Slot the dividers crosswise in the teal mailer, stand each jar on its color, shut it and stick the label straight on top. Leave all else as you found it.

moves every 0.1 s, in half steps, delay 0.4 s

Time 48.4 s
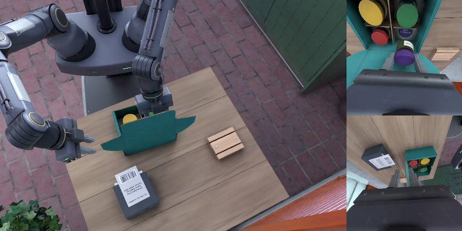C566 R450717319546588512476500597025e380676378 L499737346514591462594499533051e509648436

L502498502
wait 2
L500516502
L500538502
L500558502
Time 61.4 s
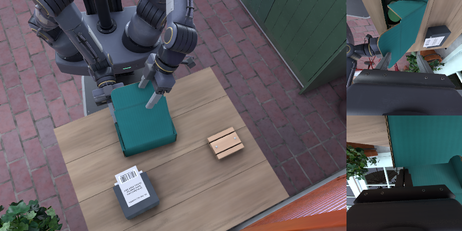C566 R464741349531514406595499532002e425657409 L487709359457585471532484407072e511645453

L502552490
L507548482500500500484
R500498500 L507540480
L504532486
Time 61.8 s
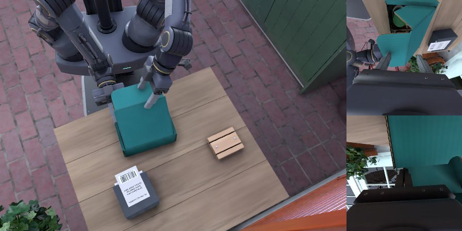C566 R464741349531513406595499532002e425657409 L486720361457585471532484407072e511645453

L502518492
L502508498
hold
hold
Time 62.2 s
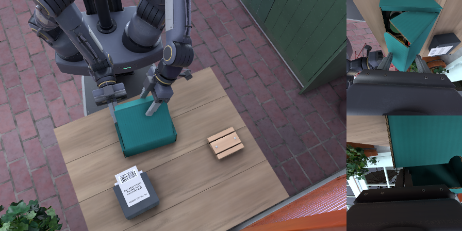C566 R464741348531514406595499531002e425657409 L487728358456585471532485406057e510645447

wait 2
R498498502500500500514
hold
L500502500
hold
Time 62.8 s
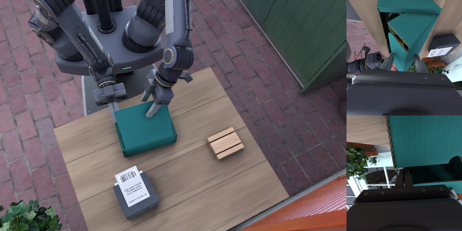C566 R464741348531514406595499531002e425657409 L487729357457585471532484407056e510646445

hold
hold
R498496510
R493494526
R487492540
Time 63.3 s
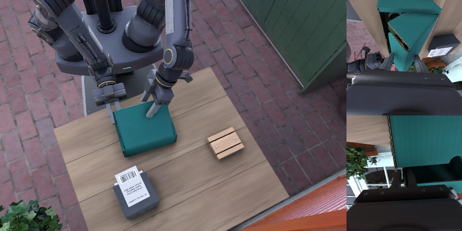C566 R463741348531514406595499531016e425657409 L487729357457585471532484407056e509646445

R483490550
R479492545500500504500
R475494531500500512500
R470494513499496524500 L498504502498498498500
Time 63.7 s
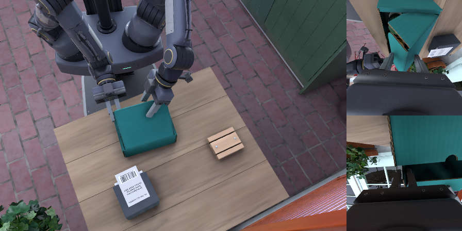C566 R462740353531514406595499531016e425656411 L487729357457585471532484406056e509646445

R462494495497492542500 L498508506492500496500
R461494477494488554520 L496514510486500496500
R467494463494482558500 L494518514480500493500
R479494451494476558500 L494520516476500491500
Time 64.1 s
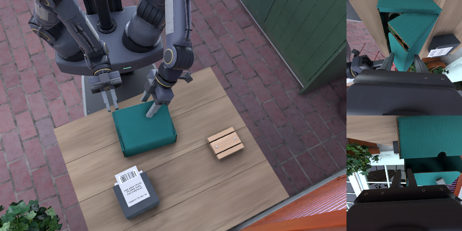C566 R457738360531517406594508533016e421653415 L487729357457585470532483407056e509646446

R496494442490470556500 L494520514476500491500
R508496434487464552500 L494522514476500491500
R518500432485460546500 L494524512476500493500
R524502431479456541500 L494524510476500493500
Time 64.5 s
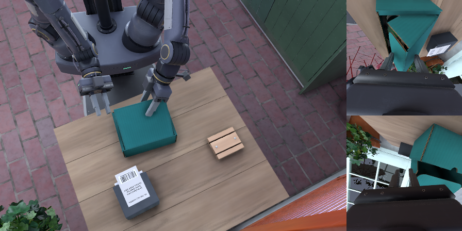C566 R451737352534526410578546543036e409648418 L487733360461582459531469410056e512645451

R528506433473454537500 L496524510476500493500
R524512437469456533500 L496518508488500496508
R522516441465458531500 L498506506508500500500
R518520444461460527500 L498498504522500507500
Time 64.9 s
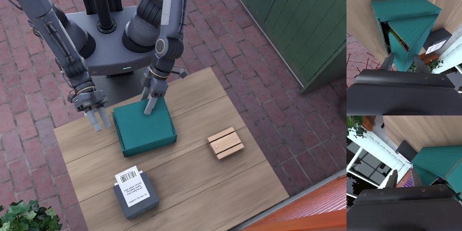C566 R454737337550530419541575552036e404649412 L486738362466575444529452417056e515645455

R516524444459462525500 L500496504528500509500e474496483
R513522452465472519500 L500494504530500509500
R517516460476482513500 L498494506528500509500
R517510474486490508500 L500496506526500509500
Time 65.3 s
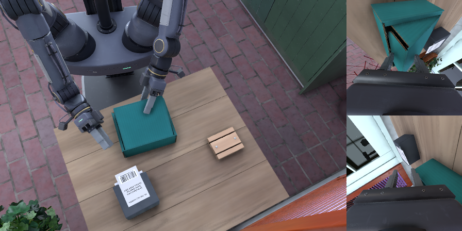C566 R459741323567524430505593537036e407658398 L485740363466576445529453417064e515645455

R510504488 L500498506526500509500
L500502506526500509500
L498502506526500509500
L498504506524500507500
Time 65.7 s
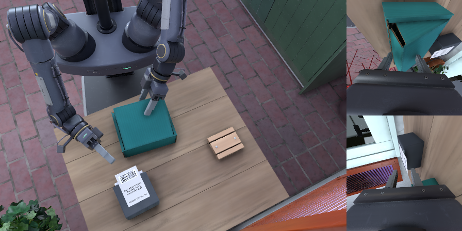C566 R462745314575520437490598519036e411666389 L485739363460583461531473409065e511645450

L498506506524500507500
L498510504524500509500
L498512504522500509500
L498516504518500507500
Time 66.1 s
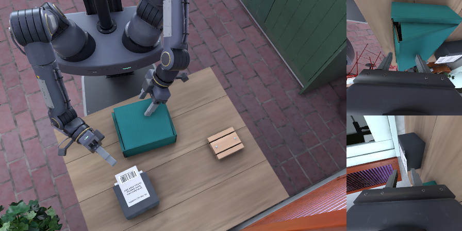C566 R463746313575520437490598518036e411666389 L485739364455586477532492406064e508646444

L498524506516500504500
L498530506512500502500
L498528504506500502500
L500520504
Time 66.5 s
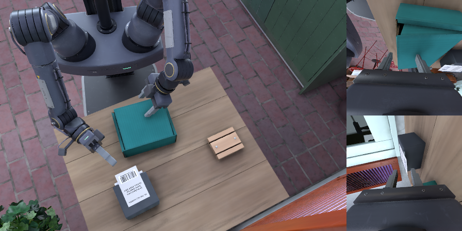C566 R463746313575520437490598519036e411666389 L485741365450586489532507406064e507647437

hold
hold
hold
R512502490 L498492502
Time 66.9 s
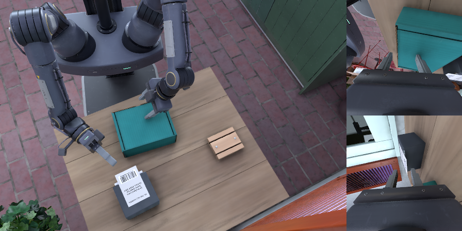C566 R463745313575520437490598519036e411666389 L485746365448585495532513406064e506650431

R525506479 L500478502
R533506473 L508470494500494500500
R535506473 L518472485498490498500
R529504479 L535478467492482496500
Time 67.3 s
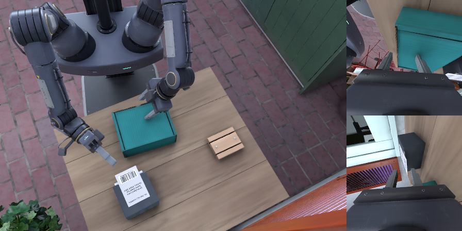C566 R464746312575520437490598519036e412667388 L484746365449586495532513406064e506650431

R518504487500500500464 L553484452488472496460e498500498
R508502494 L564486446488466494460
R502500498 L562486444488468492460
L551490453490474494460
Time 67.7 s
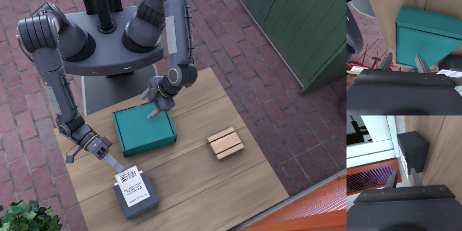C566 R471748306575520437490598519036e416671386 L489740361450586489539511409064e507649434

L535494469494482496460
L516498486496492498471
L504498498
hold
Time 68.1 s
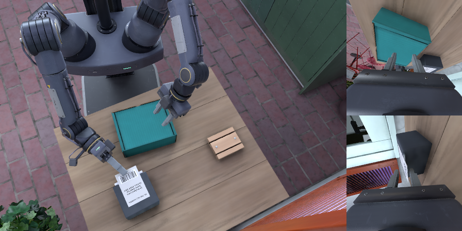C566 R472748305575520437490598519015e416672385 L502738350459587472559502419029e507649432

hold
hold
hold
R496482506
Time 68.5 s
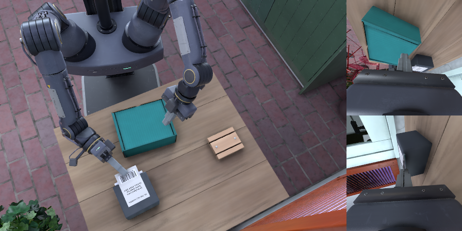C566 R472748305575520437490598519000e416672385 L504738348461586469562500422000e507649432

R494464510
R492452516 L498498502
R493450518e489468530
R497456530498500498500
R501464548496500498500
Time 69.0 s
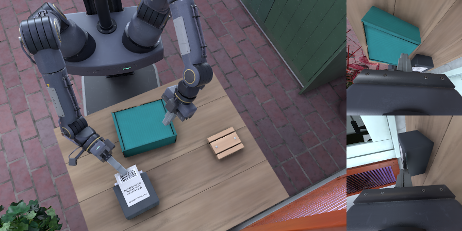C566 R472744306575520437490598519000e415669387 L504738348461586469562500422000e507649432

R502470574494500496500
R503476596496500494500
R505482610500502494500
R509488614502506496500
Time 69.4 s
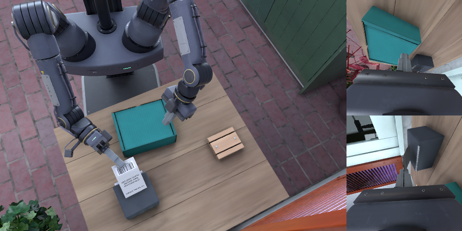C566 R471735313575518437491598517000e412661395 L504738347461586469562500422000e507649432

R517496613504510498500
R525502605504514500500
R535510601500514502500
R537514589496514504500
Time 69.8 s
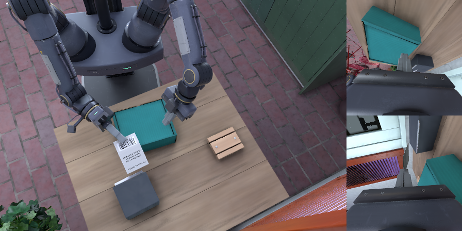C566 R472732332575515435495598517000e411655403 L504738348461586469562500421000e507649432

R528520565496512504500e567508548
R517520539496508502500e553512530
R507514518e530510511
R500504506500500500500e510504502
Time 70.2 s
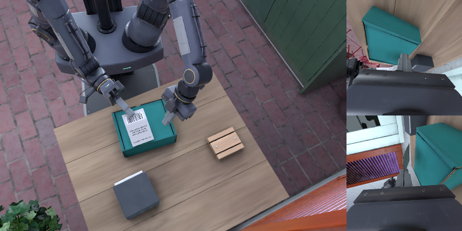C566 R478733354568516429496598518000e416651416 L504738348461586469562500422000e507649432

hold
hold
R500516500 L480500495
R500530500 L460502489
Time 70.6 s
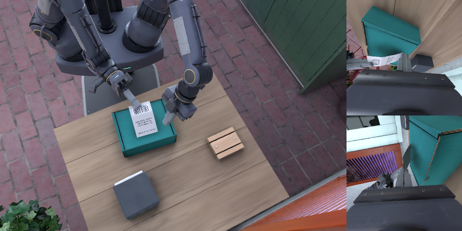C566 R481736361565516425495599516000e427653423 L504738347461586469562500422000e507650432

R498534500 L439508480
R496528502 L427516478
R498518502 L433526480
L452534487
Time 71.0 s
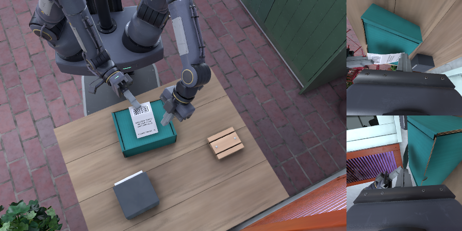C566 R481739361565516425495599516000e429653423 L501738347461586469562500422000e506650431

L474528493e483508479
L490518498
L498512502
L500512502
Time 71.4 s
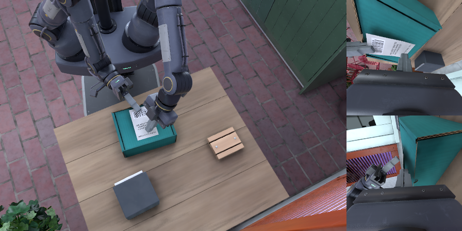C566 R481744361565516425495599516000e435658419 L488743342461587469562500422000e501651427

L500508502
hold
hold
R498498504500500500516
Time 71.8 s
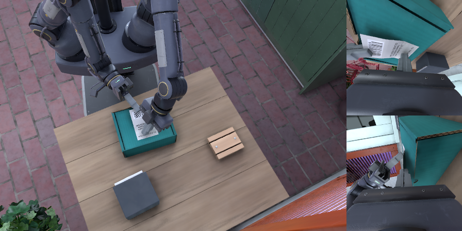C566 R481744361565516425495599516000e435658419 L486747341460586469562500422000e499652424

hold
R496498504
R494498508
R486498516
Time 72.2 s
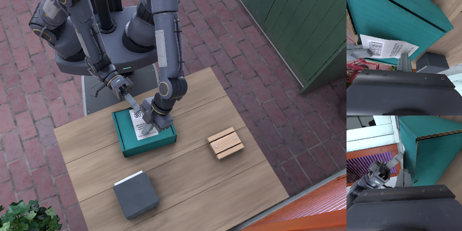C566 R481744361565516425495599516000e435658419 L486747341460586469562500422000e499652424

R479498525
R475498527502502502500
R473492525502504502500 L500508502
R472480513508508506500
R470466501516512512540 L500506502
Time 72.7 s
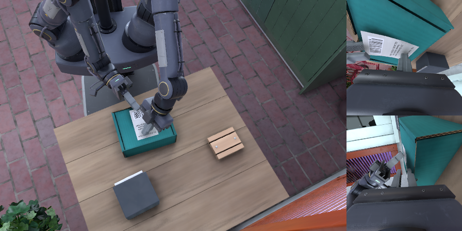C566 R479744363565516425495599516016e435657420 L486747341460586469562500422000e499652424

R460448491523514519540 L498496508
R454440485529510523540 L496488516
R453438481531500523540 L489486534
R457448481529490521530 L485494548
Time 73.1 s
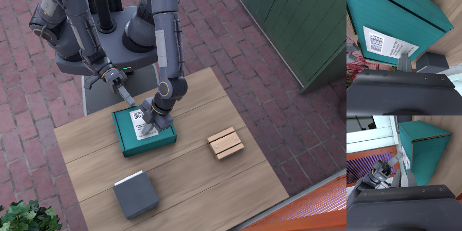C566 R474741367561522423492597521016e424650427 L486747341460586469562500422000e499652424

R468462483522486515500 L487506538
R480476489514486510500 L495514518
R490488494508492506500 L498516506
R498496500 L500510504
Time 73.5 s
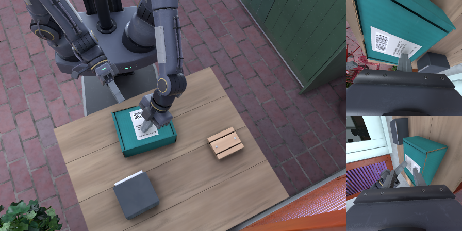C566 R465730364552543427480590539055e397643436 L485745345461587469562500422000e500650427

L500510504
L498508504
L498498508
L496486516
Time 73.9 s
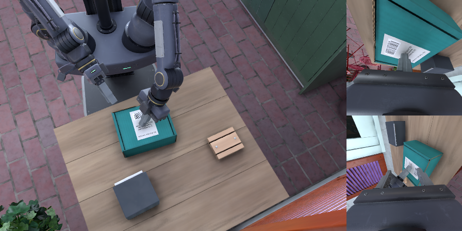C566 R460724361554556438468583547070e385642440 L483747350461586468562500422000e501649430

L489484534
L483494548
L487508540
L493514520
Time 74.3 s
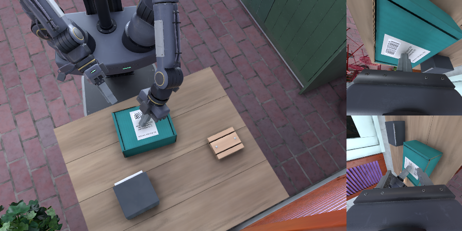C566 R460724360554556437468583547070e385642440 L483747351461587469562500422000e501648432

L498514506
L500510502
L500508502
hold
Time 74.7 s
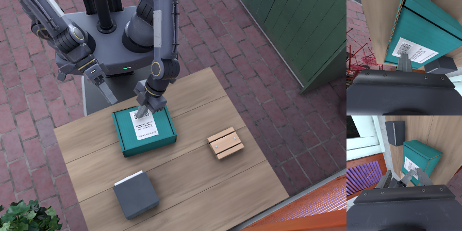C566 R460724361554556437468583547070e385642440 L480747358461587469562500422000e502647437

hold
hold
hold
R500500500
hold
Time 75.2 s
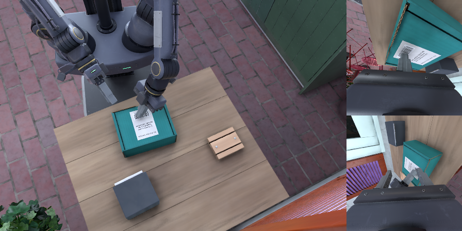C566 R460724361554556437468583547070e385642440 L480747358460586468562500422000e503647437

R500500500
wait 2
L506494506e494498506
L512476510500500498540
L524448517500500500540
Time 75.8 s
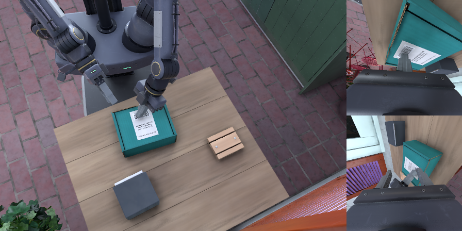C566 R461724360554556437468583547070e385642440 L480747358460586468562500422000e503647437

L537430527500500500540
L551428537500498500540
L559434544500498500540
L561440544500500500540
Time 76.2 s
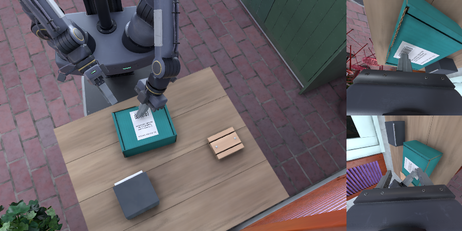C566 R461725360554556437468583547070e385643440 L482744360461587469562500422000e503646442

L557448542500500500540
L545460533
L531474525
L514488512
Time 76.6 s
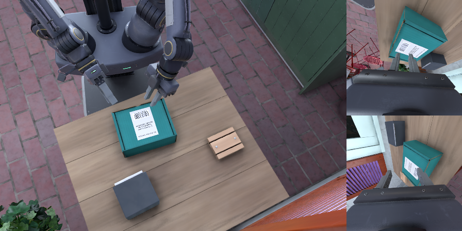C566 R461724360554556437468583547070e385642440 L493729368461586468563500422038e513645459

L504496504
hold
hold
hold
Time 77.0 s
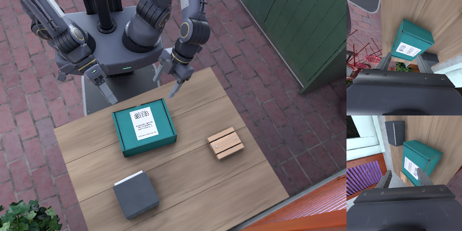C566 R461724360554556437468583547070e385642440 L502722374461586468563500422071e519647467

hold
hold
hold
hold
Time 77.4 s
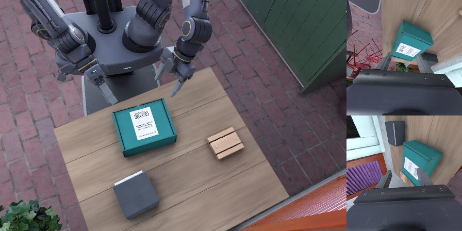C566 R461724360554556437468583547070e385642440 L503722374461586468563500422071e519647467

hold
hold
hold
hold
